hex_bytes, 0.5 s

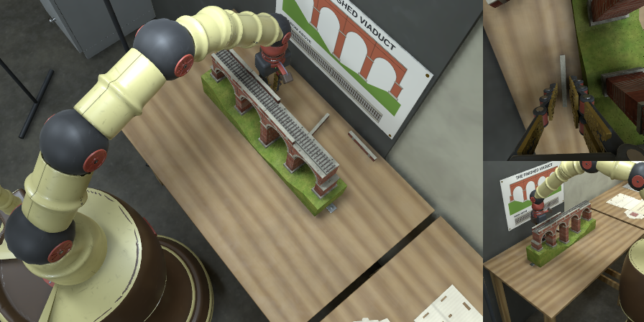R 59 1240 747, 0 100 0, -87 0 -49, 22. Base. Camera 1298, -2 93 38, 100 3 0

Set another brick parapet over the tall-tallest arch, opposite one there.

7F5803929800800800D57800800800
